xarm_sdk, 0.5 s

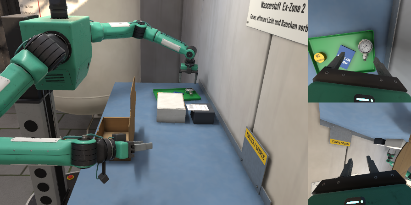R 444 -451 179, 81 54 -22, -58 73 -36, 44. L 716 467 102, 0 15 -99, 99 -14 -3, 93. Base. Camera 466 -1160 647, 1 92 -40, 100 0 2
right.set_servo_cartesian([444.4, -450.8, 179.4, -121.8, 65.1, -85.7])
right.set_gripper_position(340)
left.set_servo_cartesian([715.9, 467.4, 102.0, -178.5, -8.6, 81.5])
left.set_gripper_position(717)
base.move(0.0, 0.0, 0.0)

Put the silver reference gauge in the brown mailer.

right.set_servo_cartesian([452.3, -452.5, 177.6, -147.0, 84.8, -104.1])
left.set_servo_cartesian([735.6, 486.8, 82.5, -179.7, -9.8, 92.5])
